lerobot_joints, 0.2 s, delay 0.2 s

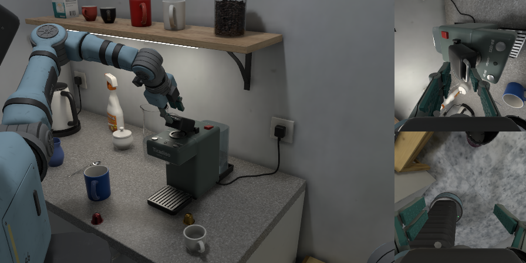R joints 69 0 46 0 -115 0, 552 -213 150, 0 0 -100, 0 -100 0, 120. L joints 0 120 116 76 -78 -9, 361 529 310, 29 57 -77, -55 -56 -62, 37. Torso joints 422. Camera 274 -481 698, 14 90 -41, 99 -16 -1
{"right_j1.pos": 69.4, "right_j2.pos": 0.0, "right_j3.pos": 45.8, "right_j4.pos": 0.0, "right_j5.pos": -115.2, "right_j6.pos": 0.0, "right_grip.pos": 100, "left_j1.pos": 0.0, "left_j2.pos": 119.7, "left_j3.pos": 115.8, "left_j4.pos": 76.4, "left_j5.pos": -77.8, "left_j6.pos": -8.7, "left_grip.pos": 31, "t1.pos": 422.4}

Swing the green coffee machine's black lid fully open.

{"right_j1.pos": 69.5, "right_j2.pos": 0.0, "right_j3.pos": 45.6, "right_j4.pos": 0.1, "right_j5.pos": -115.0, "right_j6.pos": 0.0, "right_grip.pos": 100, "left_j1.pos": -11.6, "left_j2.pos": 132.0, "left_j3.pos": 90.7, "left_j4.pos": 98.0, "left_j5.pos": -66.4, "left_j6.pos": -30.1, "left_grip.pos": 31, "t1.pos": 422.4}
